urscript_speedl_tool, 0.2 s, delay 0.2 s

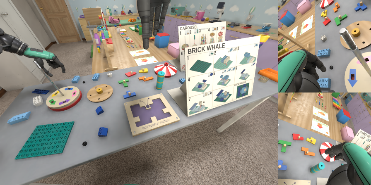R 21 86 326, 0 100 0, 8 0 100, 96, tips 15 -12 123, 21 106 124, 4 106 125, -13 107 122, -28 104 102. L -454 275 444, 0 100 0, -84 0 -55, 28, tips 15 -17 124, 15 -77 125, 6 -44 75, -10 -40 66, -21 -39 59. Base. Head 5 28. Camera 402, -2 70 71, 100 2 0

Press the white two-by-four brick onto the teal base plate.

speedl(in_tool([0.000, 0.000, 0.000, 0.00, 0.00, 0.00]), a=5) # right
rq_move(0) # right
set_thumb([0.000, 0.000, 0.000]) # right
set_index([0.000, 0.000, 0.000]) # right
set_middle([0.000, 0.000, 0.000]) # right
set_ring([0.000, 0.000, 0.000]) # right
set_little([0.000, 0.000, 0.000]) # right
speedl(in_tool([0.012, 0.116, 0.042, 0.00, 0.00, -0.09]), a=5) # left
rq_move(165) # left
set_thumb([-0.001, 0.021, -0.002]) # left
set_index([0.000, -0.022, -0.002]) # left
set_middle([0.000, 0.000, 0.000]) # left
set_ring([0.000, 0.000, 0.000]) # left
set_little([0.000, 0.000, 0.000]) # left
set_base([0.000, 0.000, 0.00])
set_head([0.00, 0.00])
